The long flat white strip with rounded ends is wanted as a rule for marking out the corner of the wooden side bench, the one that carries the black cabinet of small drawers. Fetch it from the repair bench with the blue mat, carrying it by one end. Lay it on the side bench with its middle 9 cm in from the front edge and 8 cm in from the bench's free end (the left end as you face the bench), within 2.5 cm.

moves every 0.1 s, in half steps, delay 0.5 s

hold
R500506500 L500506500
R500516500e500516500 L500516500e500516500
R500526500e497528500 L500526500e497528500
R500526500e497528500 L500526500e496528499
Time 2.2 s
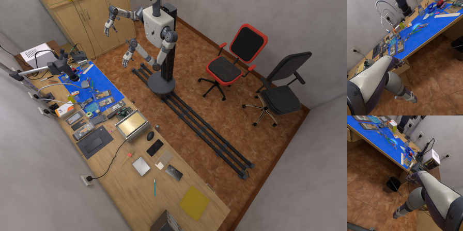C565 R341757624500600500428500431096t515488623i521606624m504606625r487607622l472604602e399750699 L397770530500600500572500569096t515512623i521394624m504394625r487393622l472396602e471781537

Re498514499
hold
R500500500 L500500500
R500502500
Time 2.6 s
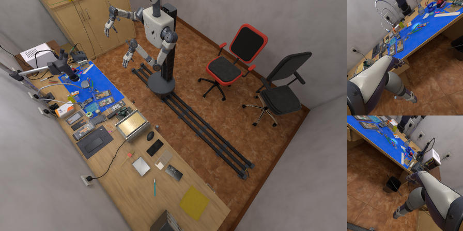C565 R341760624500600500428500431096t515488623i521606624m504606625r487607622l472604602e399753699 L397774530500600500572500569096t515512623i521394624m504394625r487393622l472396602e472784537

hold
hold
Ri499500500m500495500r500499500
Ri497500500m500471496r500482501l500495503
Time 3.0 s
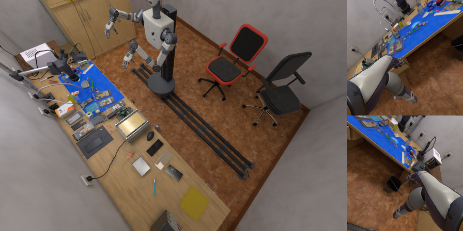C565 R341762624500600500428500431096t515488623i521606624m504606625r487607622l472604602e398755699 L397775530500600500572500569096t515512623i521394624m504394625r487393622l472396602e471786537

Ri495500500m501446477r501452490l503467506
Ri495500500m502446460r502437461l507440489
Rm502467455r502455449l507441460
Rm501489470r501481460l502468454
Rr501497479l501494468
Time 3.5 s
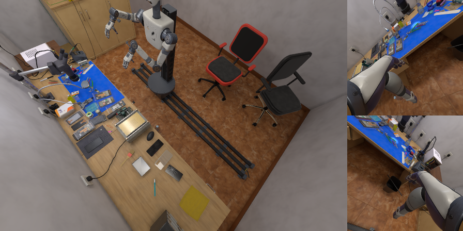C565 R341762624500600500428500431096t515488623i521606624m504605625r487607622l472604602e399755699 L397775530500600500572500569096t515512623i521394624m504394625r487393622l472396602e471786537

Rr501499493l501501491
Rr501500495l501500498
Rr500500498l501500498
hold
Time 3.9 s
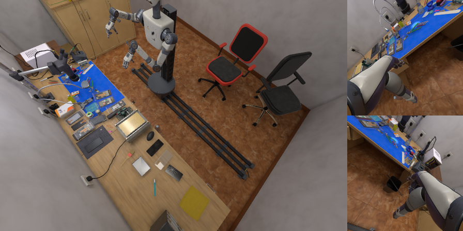C565 R341762624500600500428500431072t515488623i516605624m506546588r489542588l478545593e399755699 L397775530500600500572500569096t515512623i521394624m504394625r487393622l472396602e471786537

hold
R488506489500506500500t500511501i500484500l500500499
R473512476500514500500t500512501i500483498
R456520462500522500500t500513501i500485495
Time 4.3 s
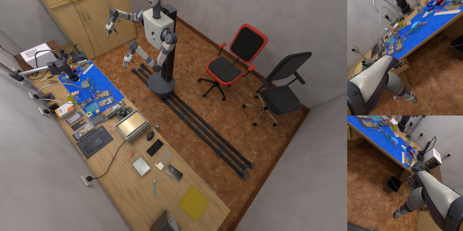C565 R341762624500600500428500431072t515488623i515605624m506544575r490540567l479538562e399755699 L397775530500600500572500569096t515512623i521394624m504394625r487393622l472396602e471786537

R446524452500528500500t500510497i501486483
R437530441500532500500t500511491i501488486
R433532436499536502500t501513483i501490489e411430477
R440526446500532503500t500509485i500497497e418414481 L500500500
R453520459500524503500t500509491e433422477
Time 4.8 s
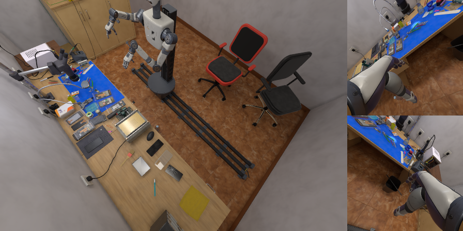C565 R338763621500600500425500434056t515496624i515592624m506544575r490540566l479539560e396753699 L397775530500600500572500569096t515512623i521394624m504394625r487393622l472396602e471786537

R460518467499522502500t499504502i501493499m500500498r500501499l500500499e449458469
R457518467499524502500t500503499i500499500m500500499l500501500e464530450
R448524456499526502500t500503498i500497499e471596416
R440530443500530500500t501498497i500502501e470608393
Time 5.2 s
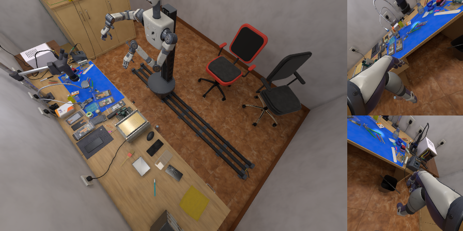C565 R324770608500600500410500455031t516513613i516575608m506544575r490540566l479539560e375737693 L397775530500600500572500569096t515512623i521394624m504394625r487393622l472396602e471786537

R433532436500534500500t501501498i500501500r500500501
R430532433499536502500t501500500l500499500
R430534433500538503500i500501500
R428536432502540501500
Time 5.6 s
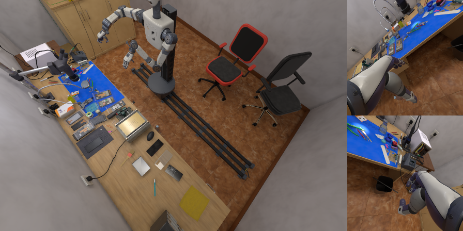C565 R315774600499600500404499472024t516519609i517572607m506544574r490541566l479539559e367742682 L397775530500600500572500569096t515512623i521394624m504394625r487393622l472396602e471786537

R426536431502540501500
R428540432500538503500
R437546436500536503500
R447552440499534502500
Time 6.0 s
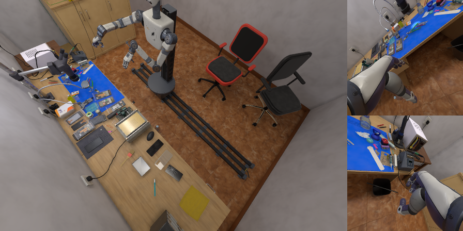C565 R303780588500600499400500493024t517520606i517573607m506544574r490541566l478540560e362754663 L397775530500600500572500569096t515512623i521394624m504394625r487393622l472396602e471786537

R461552448499526502500
R474552460499516502500
R485546472
R489536480
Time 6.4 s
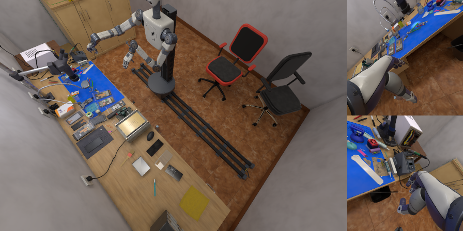C565 R288787573500600500402500521024t517520607i517573607m506544574r490540566l478539560e358757635 L397775530500600500572500569096t515512623i521394624m504394625r487393622l472396602e471786537

R494518488
hold
hold
hold
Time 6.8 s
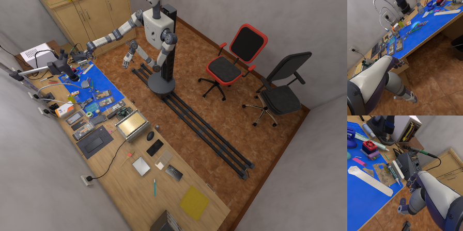C565 R279797561499600500408499539024t517520607i517573607m506544574r490540566l478539560e359754614 L397775530500600500572500569096t515512623i521394624m504394625r487393622l472396602e471786537

R498514499
R495528494502502501500
R492542490
R491548489
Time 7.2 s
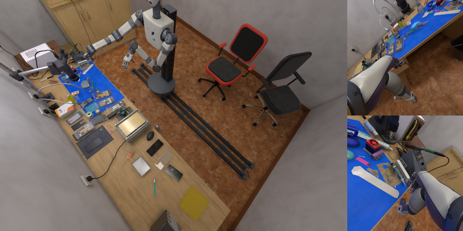C565 R278802558499600500408499540024t517520607i517573607m506544574r490540566l478539560e359753609 L397775530500600500572500569096t515512623i521394624m504394625r487393622l472396602e471786537

R496548492
R498536496
R500524500
R500516500
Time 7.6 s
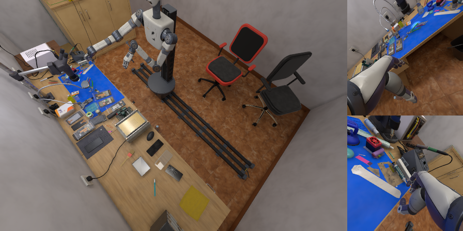C565 R277807557499600501409498541024t517520607i517573607m506544574r490540566l478539560e360752605 L397775530500600500572500569096t515512623i521394624m504394625r487393622l472396602e471786537

hold
hold
hold
Rt500505500i500495500
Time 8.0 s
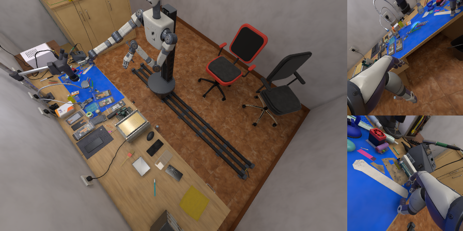C565 R276815556499600501409498541024t517520607i517573607m506544574r490540566l478539560e362750600 L397775530500600500572500569096t515512623i521394624m504394625r487393622l472396602e471786537

hold
hold
R499504502t501503500i501495500
Ri501495500
Rt501503500
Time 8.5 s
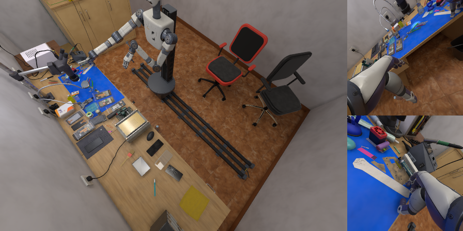C565 R276816556498600501409498541024t517520606i517573607m506544574r490540566l478539560e362750599 L397775530500600500572500569096t515512623i521394624m504394625r487393622l472396602e471786537

Rt500503500i500495500
Rt500504500i500495500
Rt500501500i500499500
Rt500503498i500497498m500500499r500500498l501501499
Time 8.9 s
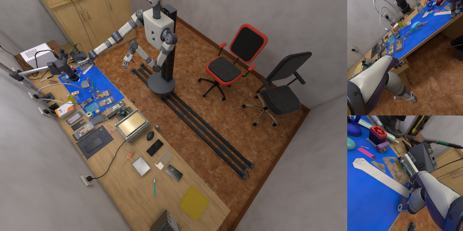C565 R276816556498600501409498541017t517524606i517567608m506544574r490540566l478539560e362750599 L397775530500600500572500569096t515512623i521394624m504394625r487393622l472396602e471786537

Rt500506497i501494496m500500497r500500497l501500497
Rl501501497
Ri501493497m500500497r500500497
Rm500500497r500500497l501500497
Rm500500497l500500498
Rm501500497r500500497l500500498
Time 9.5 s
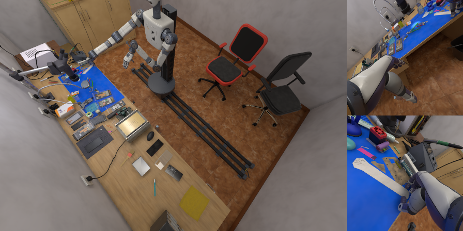C565 R276816556498600501409498541014t517525607i517565608m506544573r490541565l479539559e362750599 L397775530500600500572500569096t515512623i521394624m504394625r487393622l472396602e471786537

Rm501500497r500500497l500500498
R499502502
R500500503m500500497r500501497l500501498
R502498504500502500500
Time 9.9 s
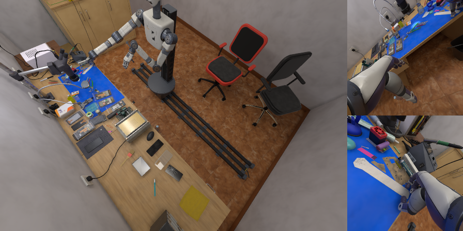C565 R276816556498600501409498541014t517526607i517566608m506544569r490540562l479539556e362750599 L397775530500600500572500569096t515512623i521394624m504394625r487393622l472396602e471786537

R512496511500506500500
R522494521500508500500m500501498r499501499l500501499
R529498528501510498500
R533500530500512497500
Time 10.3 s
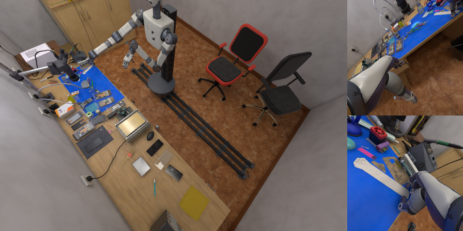C565 R276816556498600501409498541014t517526607i517566608m507544566r490540559l479540553e362750599 L397775530500600500572500569096t515512623i521394624m504394625r487393622l472396602e471786537

R527502524498510499500r500501499l500501499
R520502517500508500500t500503498i501494498
R509502509t500501499i500498499l501500500
R503502502t500499500i500501500r500499501l500499501
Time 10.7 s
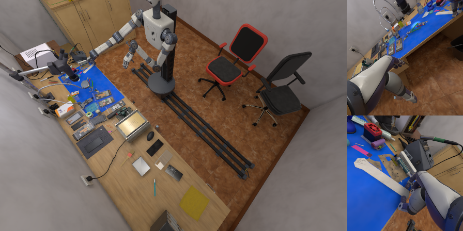C565 R279815560498600501411498545014t517526607i517566608m507544563r490542557l478541552e362754604 L397775530500600500572500569096t515512623i521394624m504394625r487393622l472396602e471786537

Rt500496501i500503500
Rt499496501
Rt500498500i500504500m500499504r500499502l501499502
Rm500498507r500500504l501498503
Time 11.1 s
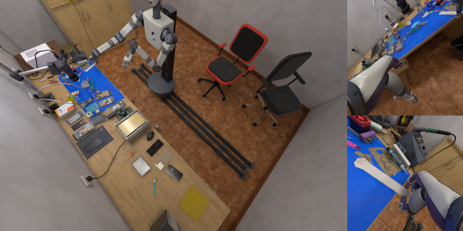C565 R284816564499600501414499551014t517526607i517566608m507545563r490542556l478542551e363760612 L397775530500600500572500569096t515512623i521394624m504394625r487393622l472396602e471786537

Rt500501499m500498508r500499503l501499502
Rm500500506r500501505l501499505
R498504496m500501505r500499505
R495506494t500505500i500495500r500500505l500500505
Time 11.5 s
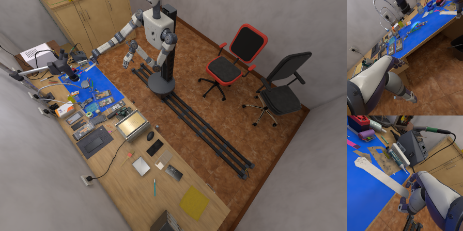C565 R284816564499600501414499551019t517523608i517568608m507545563r490541557l478541552e363761613 L397775530500600500572500569096t515512623i521394624m504394625r487393622l472396602e471786537

R496504495
Ri500495500l500500501
Rt500499500i500497500
Rt500499499i500498499
